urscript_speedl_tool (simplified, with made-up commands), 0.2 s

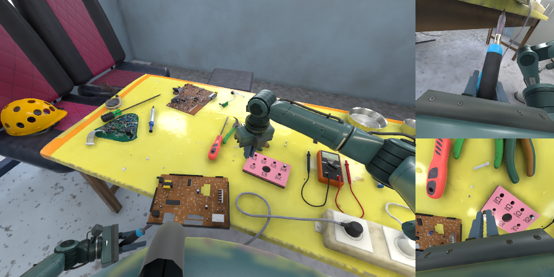R 143 497 422, -1 100 1, 95 1 31, 8. L -227 700 213, 89 34 32, 33 1 -94, 26. Base. Head -10 45. Camera 1165, 0 71 71, 100 0 0

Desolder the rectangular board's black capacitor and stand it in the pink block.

right: speedl(in_tool([0.061, 0.152, -0.001, 0.00, 0.03, -0.05]), a=5)
right: rq_move(254)
left: speedl(in_tool([0.000, 0.000, 0.000, 0.00, 0.00, 0.00]), a=5)
left: rq_move(254)
set_base([0.000, 0.000, 0.00])
set_head([0.00, 0.00])
